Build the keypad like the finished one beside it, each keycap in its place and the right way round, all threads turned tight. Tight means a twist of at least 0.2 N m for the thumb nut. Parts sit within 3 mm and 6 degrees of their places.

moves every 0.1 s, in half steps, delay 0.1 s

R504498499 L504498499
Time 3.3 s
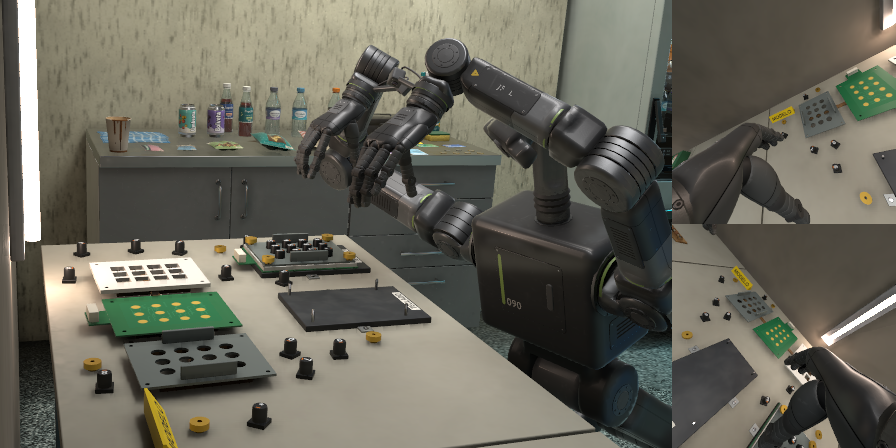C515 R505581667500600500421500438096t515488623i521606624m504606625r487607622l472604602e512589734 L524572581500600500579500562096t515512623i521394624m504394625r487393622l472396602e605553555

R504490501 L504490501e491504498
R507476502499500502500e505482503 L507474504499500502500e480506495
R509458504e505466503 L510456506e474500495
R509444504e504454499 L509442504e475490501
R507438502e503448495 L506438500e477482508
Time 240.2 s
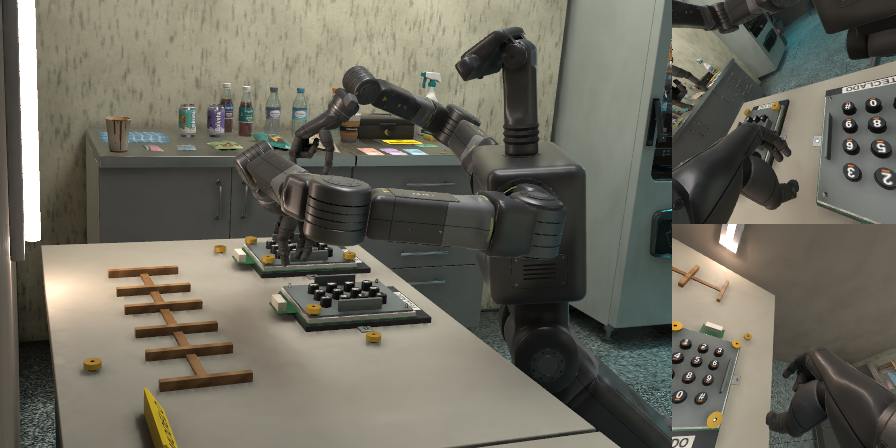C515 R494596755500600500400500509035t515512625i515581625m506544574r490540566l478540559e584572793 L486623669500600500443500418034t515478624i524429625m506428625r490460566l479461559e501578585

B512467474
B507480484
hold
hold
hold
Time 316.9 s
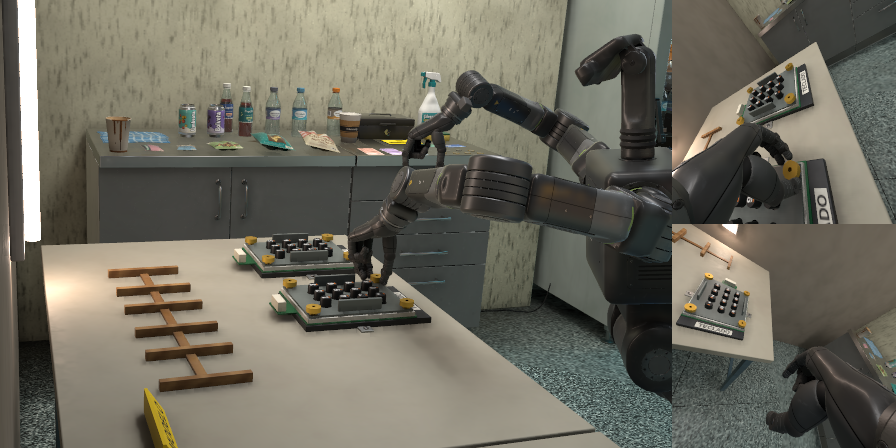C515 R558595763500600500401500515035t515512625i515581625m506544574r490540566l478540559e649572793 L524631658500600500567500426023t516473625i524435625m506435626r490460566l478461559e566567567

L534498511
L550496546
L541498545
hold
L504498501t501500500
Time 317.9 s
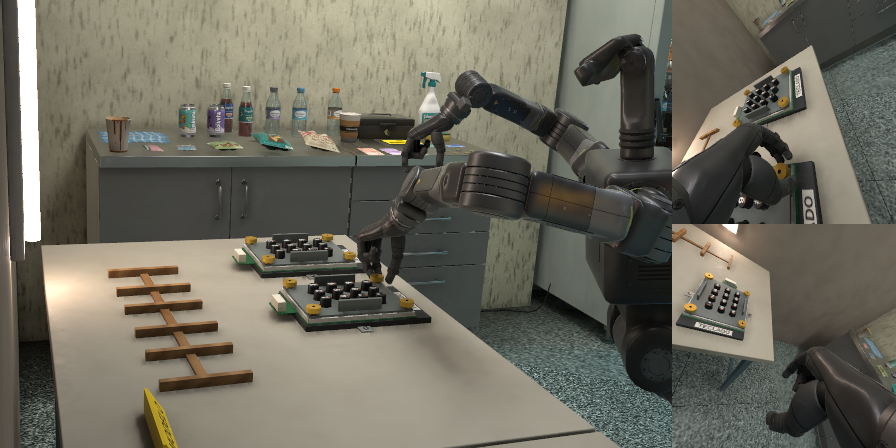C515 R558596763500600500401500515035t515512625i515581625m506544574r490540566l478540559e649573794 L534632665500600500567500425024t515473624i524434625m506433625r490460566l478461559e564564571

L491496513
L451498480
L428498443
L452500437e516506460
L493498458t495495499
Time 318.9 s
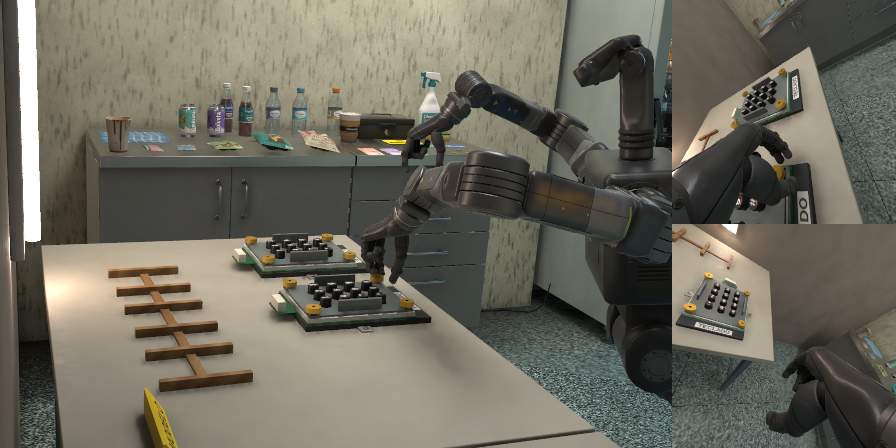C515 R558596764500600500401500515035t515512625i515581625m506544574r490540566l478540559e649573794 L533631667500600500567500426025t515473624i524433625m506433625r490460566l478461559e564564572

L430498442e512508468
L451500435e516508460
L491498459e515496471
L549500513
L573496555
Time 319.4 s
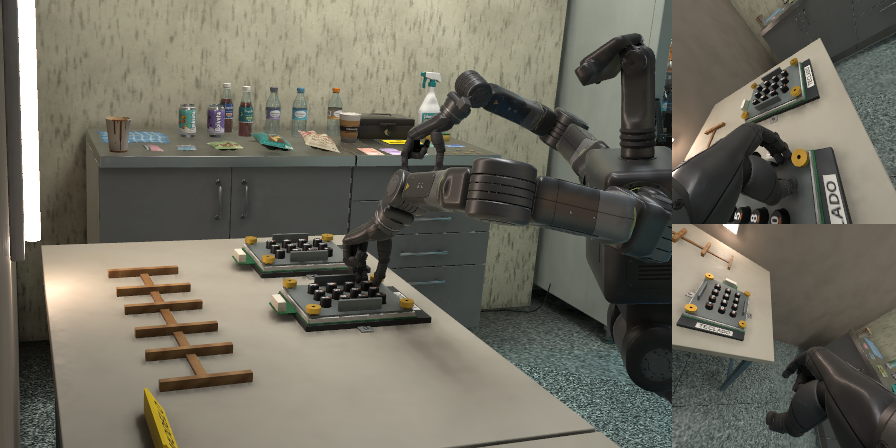C515 R558596763500600500401500515035t515512625i515581625m506544574r490540566l478540559e649572793 L527631658500600500567500426025t515473625i524432626m506434625r490460566l478461559e566565566

L557498563
L512498536
L456496483
L428498443
L451500435
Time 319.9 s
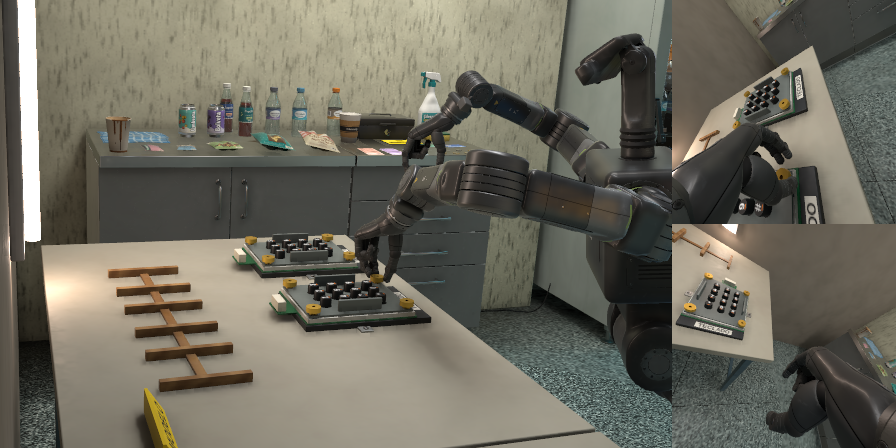C515 R558595763500600500401500515035t515512625i515581625m506544574r490540566l478540559e649572793 L527631662501600500567499425029t521477625i524433625m506434625r490460566l478461559e565566570

L491498459t493495499e514500469
L549498513t499498500e502486506
L573496555e489482534
L556498561e483488544
L514500538m500502500
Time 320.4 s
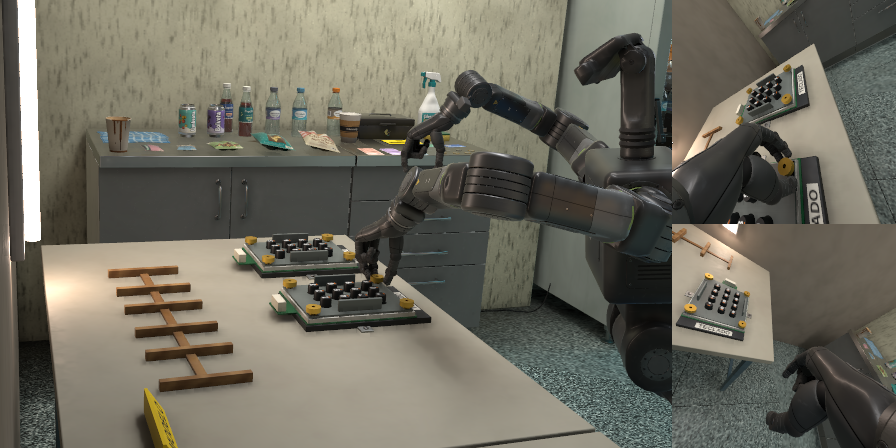C515 R558596763500600500401500515035t515512625i515581625m506544574r490540566l478540559e649573793 L534632665500600500567500425025t515473625i524433626m506432625r490460566l478461559e564564571

L456496485t500501500
L428498443
L449500435
L488498458t495495499
L528498503t499498499
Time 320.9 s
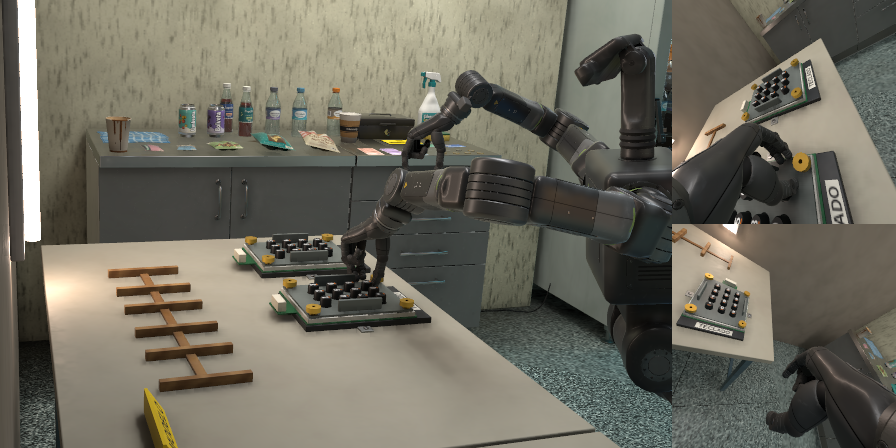C515 R558595763500600500401500515035t515512625i515581625m506544574r490540566l478540559e649572793 L524632657501600500567500426025t515474625i524433625m506433626r490460566l478461559e566566566

L536496534e493486521
L528496534
hold
hold
hold
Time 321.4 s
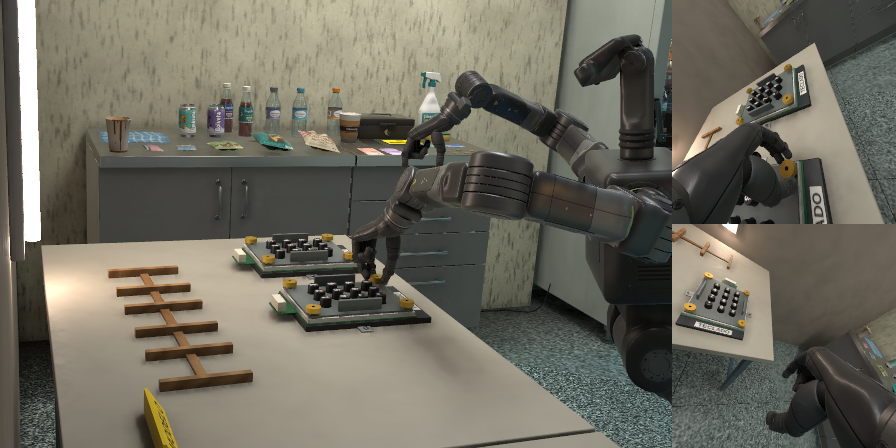C515 R558596763500600500401500515035t515512625i515581625m506544574r490540566l478540559e649573794 L529631662500600500567500425025t514473624i524433625m506433625r490460566l478461559e565564569

hold
Lt501499500i500503500m500503500
L502500499t500496500i500505500m500505500
Li500505500m500506500
Lt500501500i500501500m500506500
Lt501493498i499504498m500503498
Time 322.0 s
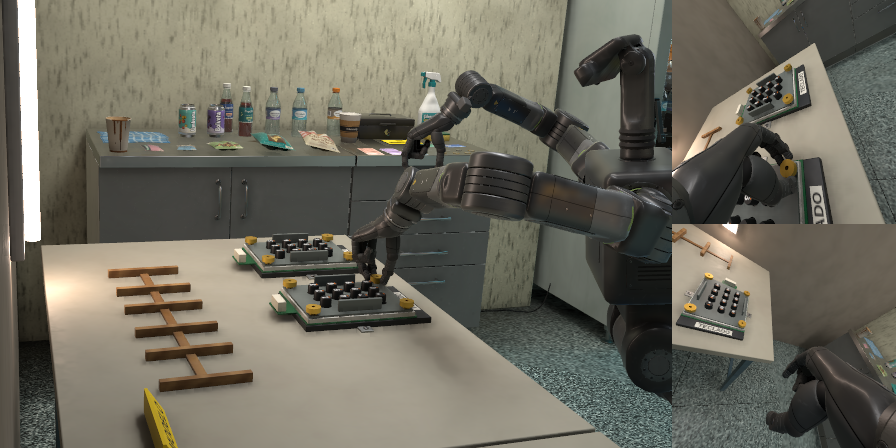C515 R558596763500600500401500515035t515512625i515581625m506544574r490540566l478540559e649573793 L529631662500600500567500425021t514473624i524436626m506437626r490460566l478461559e565564569

L501498498500504500500t503479493i498511496m499509495r500499498l501499498
L501498498500520500500t504468487i497516494m499514492r500500497
L501498498500538500500t505466486i497517494m499515493r500500497l501499497
L502496499500548500500r500500497
L502496499502550499500t503468486i498518493r500500497l500500498
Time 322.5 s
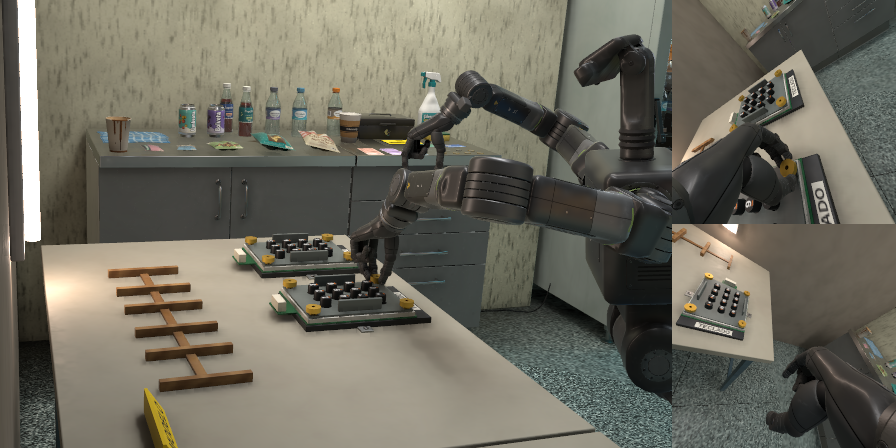C515 R558595763500600500401500515035t515512625i515581625m506544574r490540566l478540559e649573794 L529631662500600500549499413017t517470624i523436625m505440624r490460562l479460556e565567568

L504498499502552499500t501468486i498519493r500500497l500500498
L504498499501552502500t499468486i498520493m500512494r500500497l500500498
L506498500501552502500e492528508
L506496500500548500500t496469486r500499497l500499498
L504496501500534500500
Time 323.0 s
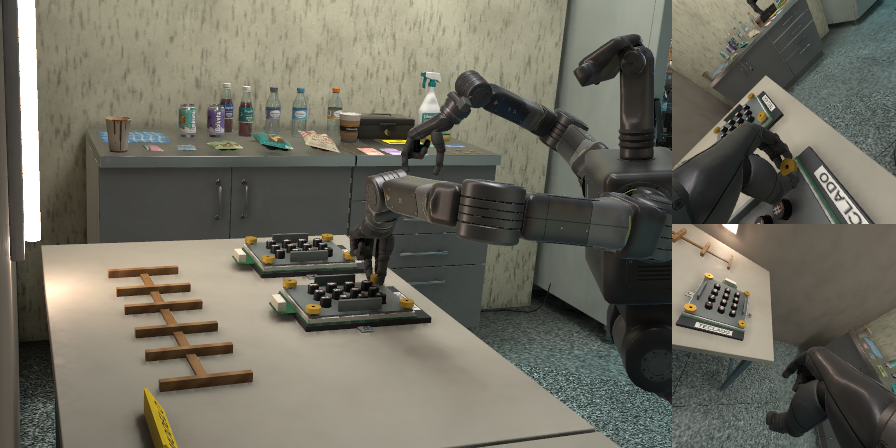C515 R558595763500600500401500515035t515512625i515581625m506544574r490540566l478540559e649572793 L529631662500600500509500400015t520468623i523436626m504441624r490460559l479460553e563575568

hold
Lt494470486r500499499l500499498
hold
Lt492470487
L506496500500510500500r499499499
L506498498500528500500
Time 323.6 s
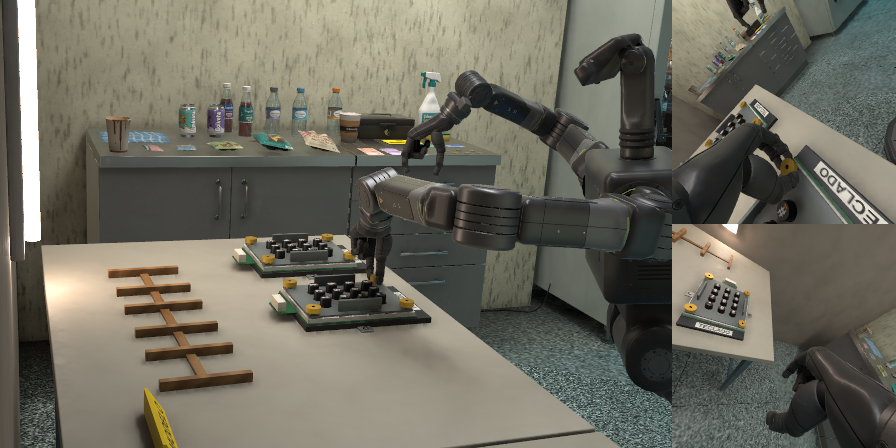C515 R558595763500600500401500515035t515512625i515581625m506544574r490540566l478540559e649572794 L529631662500600500503500400015t520469624i523436626m504441624r490458557l478458551e563577569

L506498498500542500500t491470486
L506496498500548500500
L506496500498550501500
L506498500498550501500t490470486i498520492r500499500
L508496498500540500500e487506535
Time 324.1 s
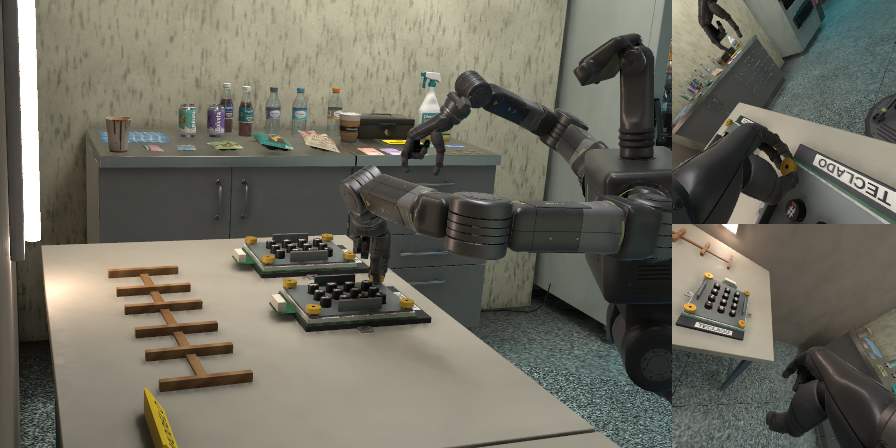C515 R558596763500600500401500515035t515512625i515581625m506544574r490540566l478540559e649572794 L529632662500600500469500405015t519469623i523436626m504441624r490458556l478458551e560582576

L508496498500524500500
Lt489470486m502510495
hold
hold
Lt495477491i497514495m501508496
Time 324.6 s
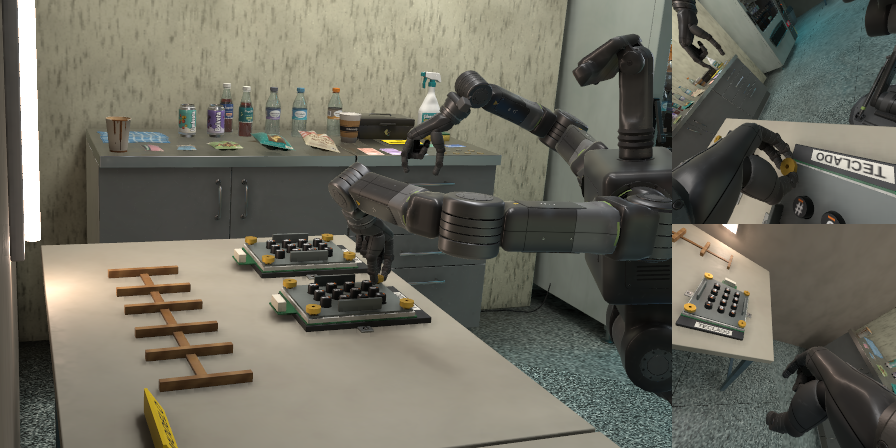C515 R558596763500600500401500515035t515512625i515581625m506544574r490540566l478540559e649573794 L528632662500600501457501410015t519469624i525437626m505441624r490457556l478458551e559582578

Lt496492498i499505499m500503499
L508494498t500501500i500499500m499500500
Li500499500m500499500
Lt499501500i500498500m500498500
Lt499501500i500498500m501497500
Lt499504500i500495500m500494500r500501501l500501501
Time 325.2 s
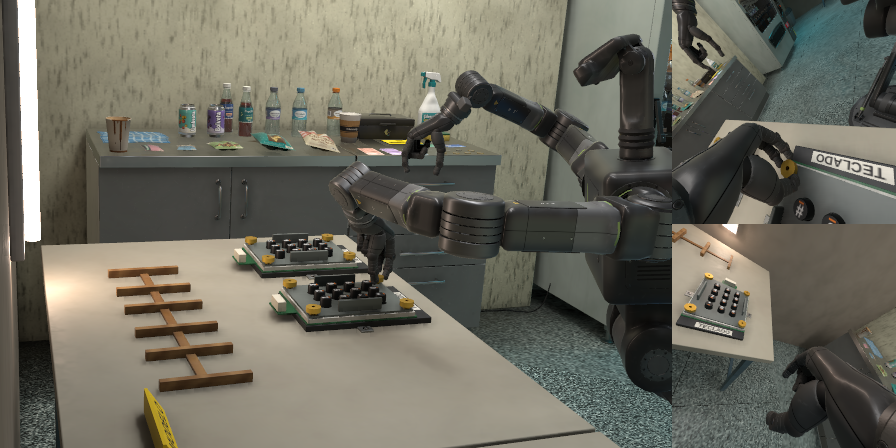C515 R558595763500600500401500515035t515512625i515581625m506544574r490540566l478540559e649573794 L529631662500600500456501410022t519472624i525434626m504437625r490457556l478458551e559582578

L501494498t497511500i499490500m501487500r500500503
L501470498t497515500i499486500m502482500r500502506l501502505
L501442498t497515500i499486500m502484500r500501503l501501504
L501426498t498509500r500503504
L501422498r500501505l501501503e504460505
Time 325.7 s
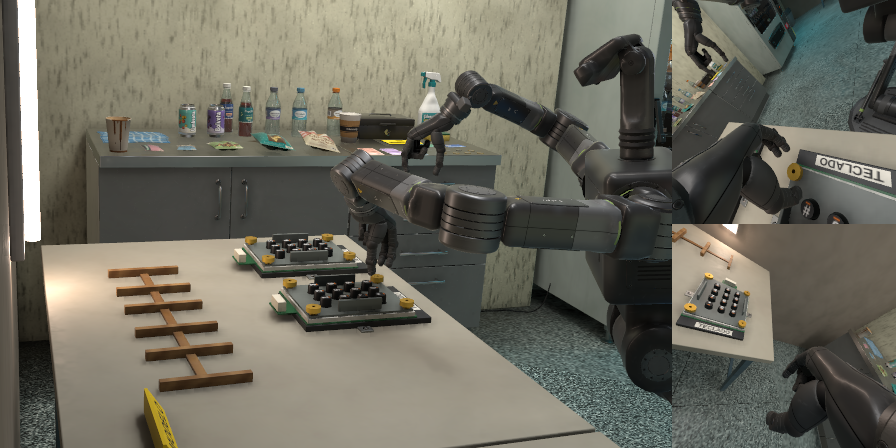C515 R558596763500600500401500515035t515512625i515581625m506544574r490540566l478540559e649573794 L529622662500600500455500410058t516490624i524417626m506417625r490459561l478460555e559578579

L501408498e503448512
L499392498r500500502l501501503
L501402498r500500501l500500502
L501424498
L501458498
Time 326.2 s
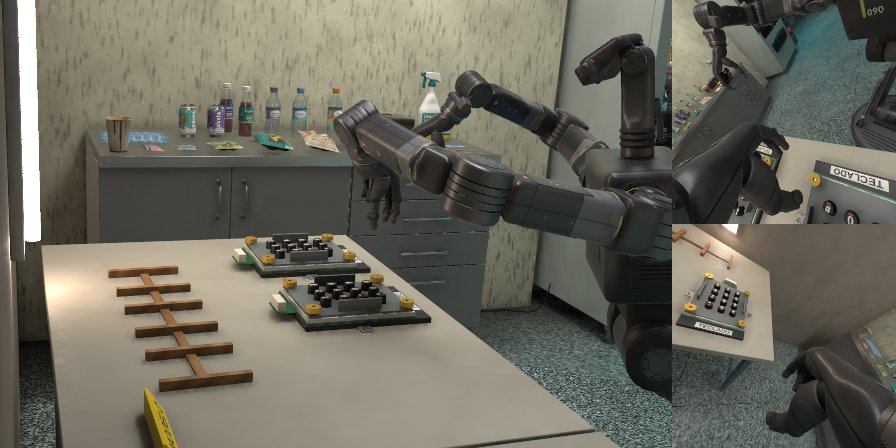C515 R558596763500600500401500515035t515512625i515581625m506544574r490540566l478540559e649572793 L529600662500600500455500411060t515491624i524416626m506416625r490460566l479461559e560567581

hold
hold
hold
hold
hold
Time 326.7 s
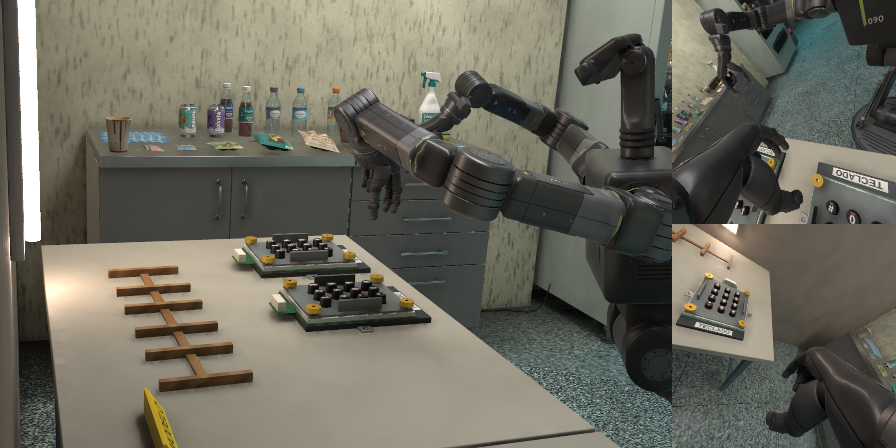C515 R558596763500600500401500515035t515512625i515581625m506544574r490540566l478540559e649572793 L529598662500600500455500410060t515491624i524416626m506416625r490460566l479461559e560566582

hold
hold
hold
hold
hold
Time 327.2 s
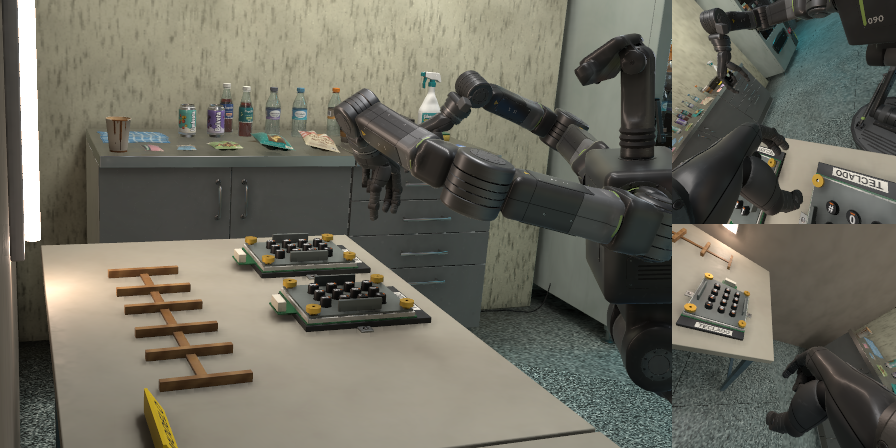C515 R558596763500600500401500515035t515512625i515581625m506544574r490540566l478540559e649572793 L529598662500600500455500410060t515491624i524416626m506416625r490460566l479461559e560566582

done
